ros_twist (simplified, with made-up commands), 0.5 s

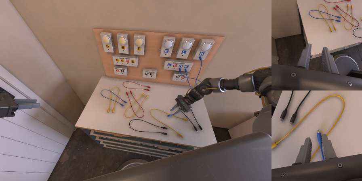R 418 -369 67, -7 56 -83, 99 12 0, 25. L 488 390 337, 44 -50 -74, -75 -67 0, 25. Base. Head -13 50. Camera 125 -17 747, 63 -14 -77, -22 -98 0

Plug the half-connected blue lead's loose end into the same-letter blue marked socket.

right_twist: {linear: {x: 0.003, y: 0.017, z: -0.041}, angular: {x: 0.00, y: 0.00, z: -0.02}}
right_gripper: {position: 0.025}
left_twist: {linear: {x: 0.000, y: 0.000, z: 0.000}, angular: {x: 0.00, y: 0.00, z: 0.00}}
left_gripper: {position: 0.025}
cmd_vel: {linear: {x: 0.000, y: 0.000}, angular: {z: 0.000}}
head: {pan: 0.00, tilt: 0.00}
